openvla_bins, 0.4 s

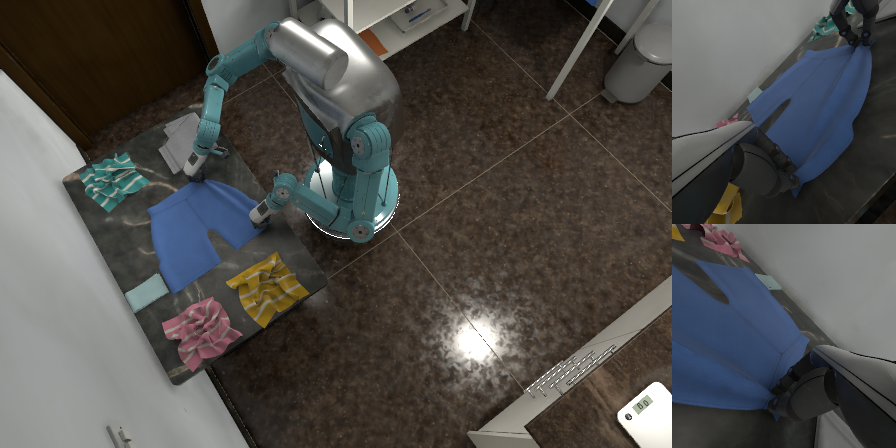R -495 -168 1846, 4 37 93, -78 59 -21, 1, tips 17 37 125, 22 52 126, 9 53 126. L -253 -8 1773, 3 37 93, 86 -49 16, 0, tips 16 -38 125, 21 -52 126, 5 -50 124. Base. Camera 2409, -3 -37 -93

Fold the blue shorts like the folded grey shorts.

126 123 112 130 127 128 0 128 128 128 128 128 128 128 128 128 124 122 104 129 129 128 0 128 128 128 128 128 128 128 128 128 128 128 128
